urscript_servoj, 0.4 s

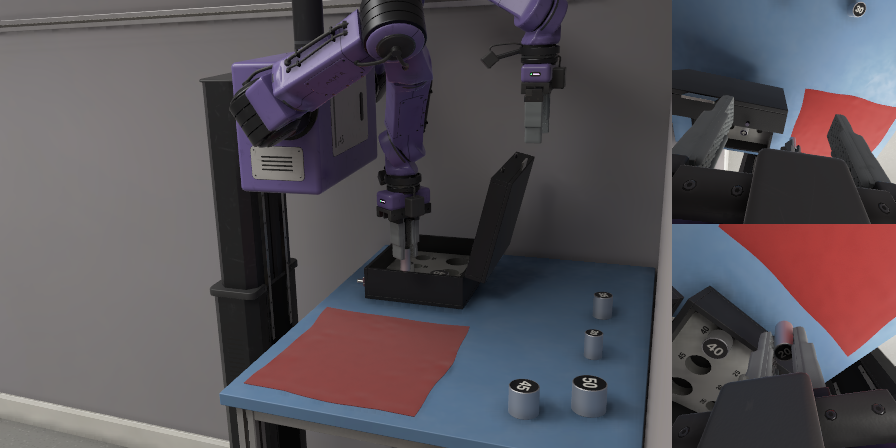R joints 123 15 50 140 76 56 -46, 257 -66 137, 1 -2 -100, -61 -80 1, 19. L joints 150 -8 34 83 12 -81 60, 492 2 364, 0 0 -100, 0 -100 0, 94. Torso joints 817. Base. Camera 667 -1396 608, -37 89 -28, 93 37 -5
servoj([2.1515, 0.2680, 0.8684, 2.4352, 1.3288, 0.9801, -0.7949]) # right
rq_move(204) # right
servoj([2.6245, -0.1322, 0.5884, 1.4498, 0.2100, -1.4148, 1.0528]) # left
rq_move(0) # left
set_torso([0.817])
set_base([0.000, 0.000, 0.0000])

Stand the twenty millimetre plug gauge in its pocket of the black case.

servoj([1.9480, -0.0928, 1.0151, 2.2118, 1.2733, 1.0311, -0.4360]) # right
rq_move(255) # right
servoj([2.6243, -0.1325, 0.5887, 1.4495, 0.2099, -1.4139, 1.0527]) # left
set_base([0.000, 0.000, 0.0001])
